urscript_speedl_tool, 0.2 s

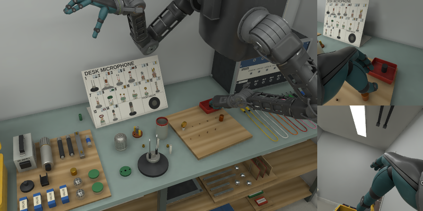R -251 380 926, -57 57 -59, -59 -79 -19, 96, tips 15 -12 123, 21 106 124, 4 106 125, -13 107 122. L 340 914 1163, 17 84 51, 95 0 -32, 36, tips 15 -21 124, 24 -73 126, 6 -72 126, -10 -40 66. Base. Camera 1009, 1 62 78, 100 -2 0

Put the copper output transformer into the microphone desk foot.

speedl(in_tool([0.000, 0.000, 0.000, 0.00, 0.00, 0.00]), a=5) # right
rq_move(0) # right
set_thumb([0.000, 0.000, 0.000]) # right
set_index([0.000, 0.000, 0.000]) # right
set_middle([0.000, 0.000, 0.000]) # right
set_ring([0.000, 0.000, 0.000]) # right
speedl(in_tool([-0.089, 0.070, -0.044, 0.37, 0.04, -0.52]), a=5) # left
rq_move(159) # left
set_thumb([0.000, 0.000, 0.000]) # left
set_index([0.000, 0.000, 0.000]) # left
set_middle([0.000, 0.000, 0.000]) # left
set_ring([0.000, 0.000, 0.000]) # left
set_base([0.000, 0.000, 0.00])
